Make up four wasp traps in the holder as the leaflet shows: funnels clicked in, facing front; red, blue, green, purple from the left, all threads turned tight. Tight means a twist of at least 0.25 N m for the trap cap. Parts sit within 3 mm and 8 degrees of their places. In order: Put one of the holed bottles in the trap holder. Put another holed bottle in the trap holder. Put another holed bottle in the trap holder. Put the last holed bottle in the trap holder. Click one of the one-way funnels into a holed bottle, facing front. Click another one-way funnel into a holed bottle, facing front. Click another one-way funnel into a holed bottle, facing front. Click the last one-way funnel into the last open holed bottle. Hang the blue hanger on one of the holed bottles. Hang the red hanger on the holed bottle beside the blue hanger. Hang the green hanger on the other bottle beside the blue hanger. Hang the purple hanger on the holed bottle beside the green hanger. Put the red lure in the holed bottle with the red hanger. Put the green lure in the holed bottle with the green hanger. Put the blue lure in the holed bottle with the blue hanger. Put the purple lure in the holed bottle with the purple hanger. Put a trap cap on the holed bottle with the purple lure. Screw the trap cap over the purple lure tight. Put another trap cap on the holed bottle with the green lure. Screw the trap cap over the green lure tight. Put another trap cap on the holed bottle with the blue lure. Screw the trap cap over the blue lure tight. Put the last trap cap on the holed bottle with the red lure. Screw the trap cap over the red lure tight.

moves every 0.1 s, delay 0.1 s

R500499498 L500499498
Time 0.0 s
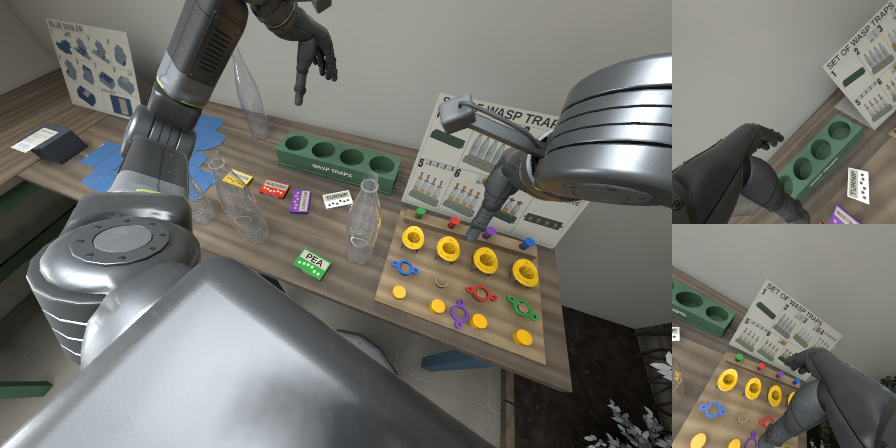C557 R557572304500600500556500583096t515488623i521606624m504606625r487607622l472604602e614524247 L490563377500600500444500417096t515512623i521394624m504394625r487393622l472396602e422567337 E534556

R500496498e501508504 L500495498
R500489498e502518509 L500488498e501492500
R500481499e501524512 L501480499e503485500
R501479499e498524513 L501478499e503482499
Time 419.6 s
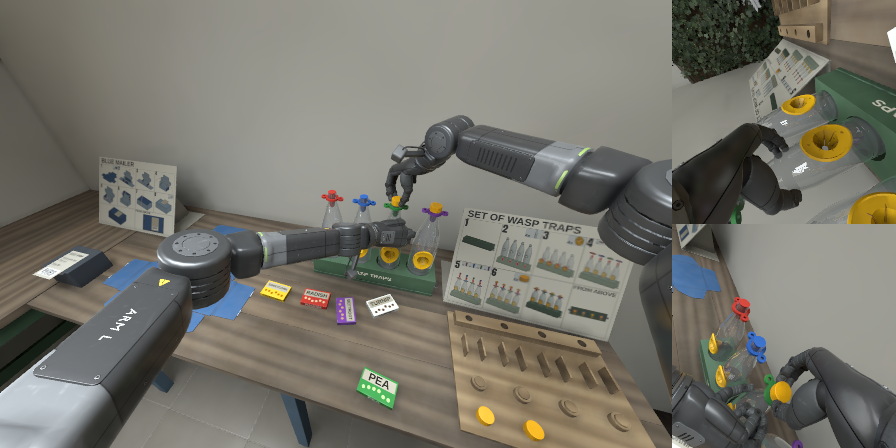C537 R543583391500600500469500595022t515529624i523566625m506567625r490543556l478542551e592534301 L544610389526537589404500528053t515488625i523419625m506421625r490457556l478458551e446568312 E500536

R498500500500555500500e462480508
R499500499500558500500
R499499499500559499500
R499499499500557499500
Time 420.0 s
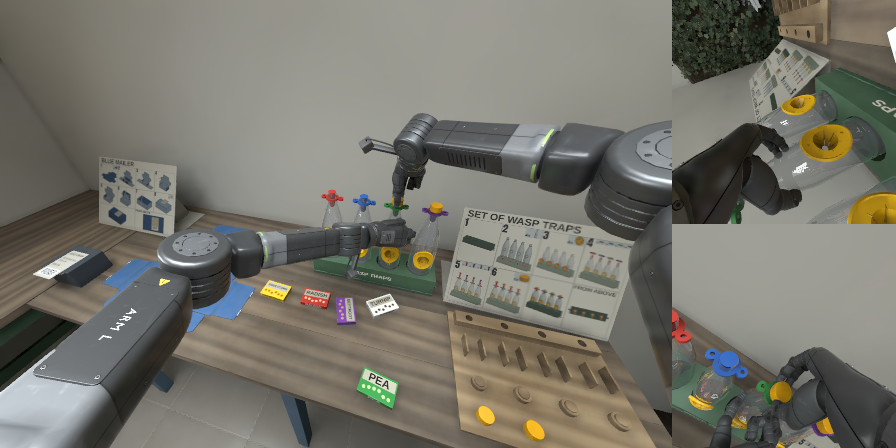C537 R543583391499600500537500593022t515529624i523566625m506567625r490543556l478542551e581526303 L544610389526537589404500528053t515488625i523419625m506421625r490457556l478458551e447567312 E500536

R498499499500551500500
R498500498500547500500t503523492
R498500497500535500500t501511497i499495499m500494498
R498499497499521500500t500499500i500501500m500500501
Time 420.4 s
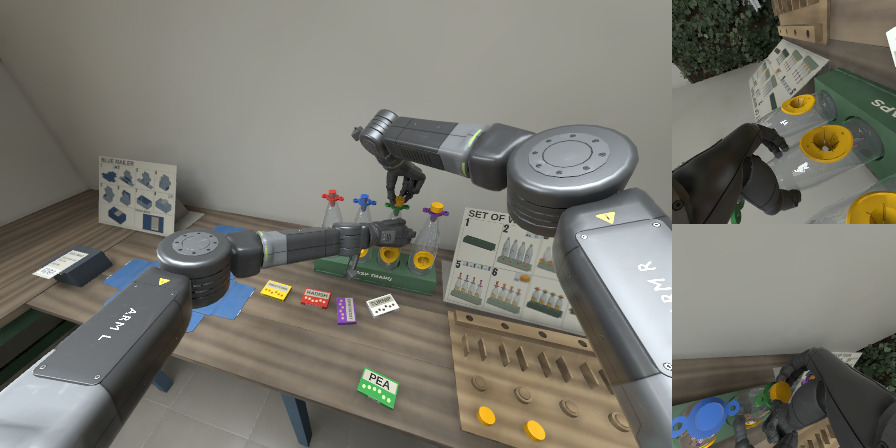C537 R544583391500600501587500549022t515530624i523566625m506567625r490543556l478542551e560531308 L544610389526537589404500528053t514488624i524419625m506421625r490457556l478458551e447567311 E500536

R499499497499509500500m500501500
R500499497500504500500t500499500i500502500m500502500
R500500498500494500500t500499500i500502500m500502500
R501500499500480500500t501497500i500503500m500503500
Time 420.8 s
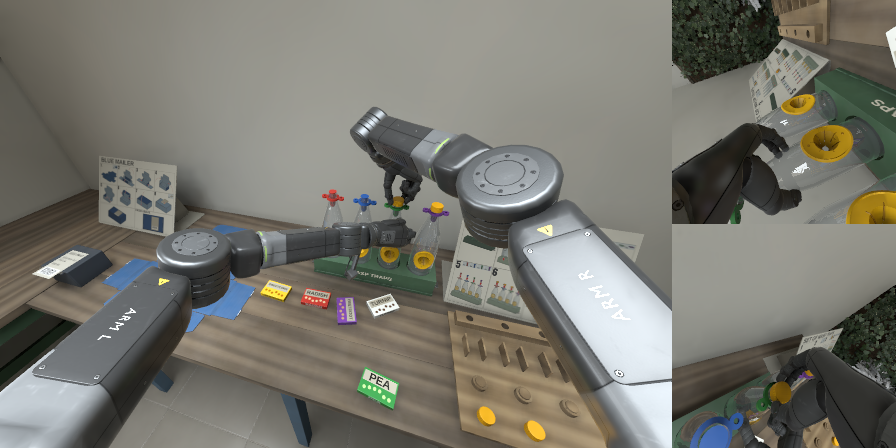C537 R543583391500600500595500530027t514527624i523568625m506569626r490543556l478542551e551535310 L544610389526537589404500528053t514488624i524419625m506421625r490457556l478458551e447567311 E500536

R501499499500468500500t501493500i500506500m500505500r500500503l500500502
R501498498500459500500i500504500r500498506l501498505
R500498498500452501500t500496500m500501500r500499504l501497505
R499498498500446501500r500497504l501498505e556494486
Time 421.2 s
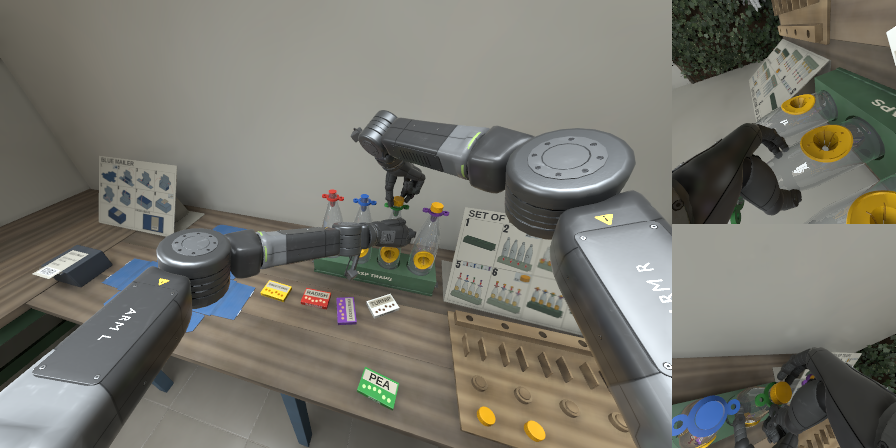C537 R544583391501600500579500561037t515522624i524574626m506574626r490542559l478541553e566530307 L544610389526537589404500528053t514488624i524419625m506421625r490457556l478458551e447567311 E500536

R499499498500443501500r500498504l500500503
R499499498500443501500l500500502
R499499499500445501500l500500502e536516491
R499499499501447501500r500501501
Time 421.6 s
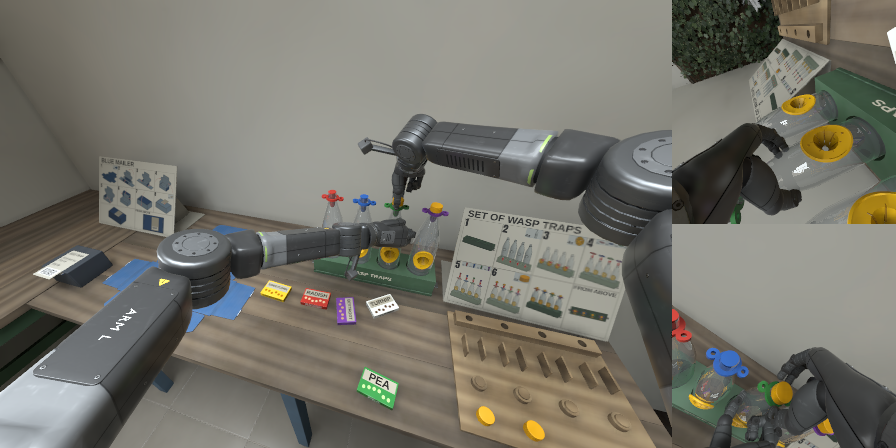C537 R543584390500600499519501598038t515520624i524574626m506573626r490540565l479540558e586530303 L544610389526537589404500528053t514488624i524419625m506421625r490457556l478458551e447567312 E500536

R499498500501450501500
R500499499501451500500t500502500i500497500m500497500r500500501
R499498500500452500500t500507500i500492500m500492500e491535512
R499499499500452500500t500512500i500488500m500488500
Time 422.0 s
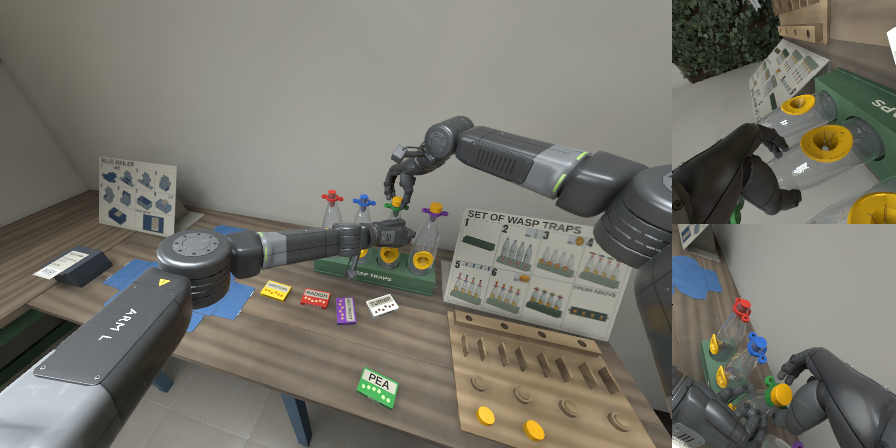C537 R543583391500600500454500589038t515520624i523573626m506573626r490540566l479539560e593539302 L544610389526537589404500528053t514488624i524419625m506421625r490457556l478458551e446567312 E500536

R498500498500461501500t500502500i500498500m500498500e473527516
R499500498t500509498i500497499m500497498r500501498l500500499
R499501498500504500500t500518494i499494497m500492495r500500497l500500497
R500499498500528499500t501523492i499490497m500489495l501500497
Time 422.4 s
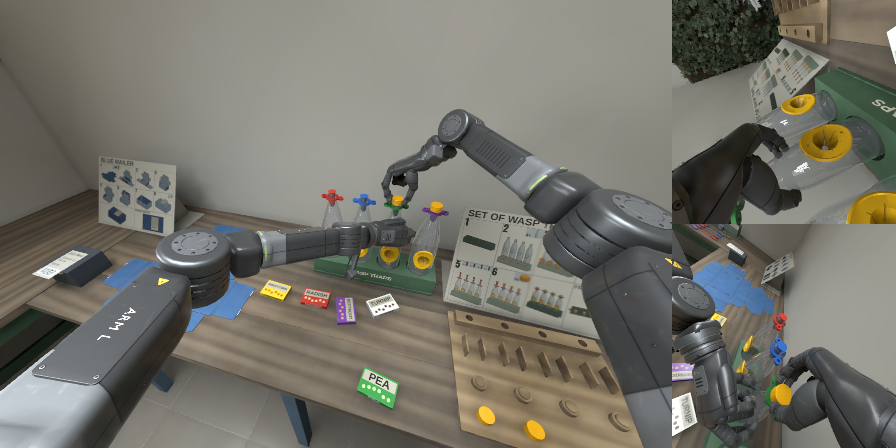C537 R543583390499600500417499556025t516526624i524566625m506567626r490540566l479539559e586548306 L544610389526537589404500528053t514488624i523419625m506421625r490457556l478458551e446567311 E500536

R500499498500544499500i499492497m499488495r500500497
R499499498501549499500t501518495i499493498m499487496r500500497l501501498
R498499499501550500500t500516495i499494498m499488496r500500497l500500498
R497499499500552500500t501519494i499493498m500487496r500500497l500500498 Lt504468493m499515496
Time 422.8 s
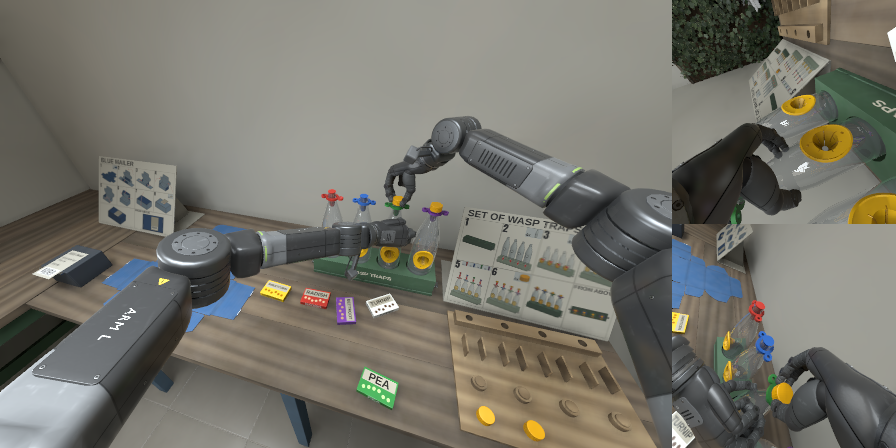C537 R543583390500600500451501587021t516529624i524563624m506567625r490540562l479540556e594545303 L544610389526537589404500528053t514488624i524419625m506421625r490457556l478458551e446567312 E500536

R498499499500556500500t500515496i499495499m500489497r500500497l500500498e479479506
R498499499500558500500l500501498
R499499499501560500500t500517495i499494499m500488496r500501498l500501498e456485514
R499500499500561500500t501521493i499493498m500487495l500501498
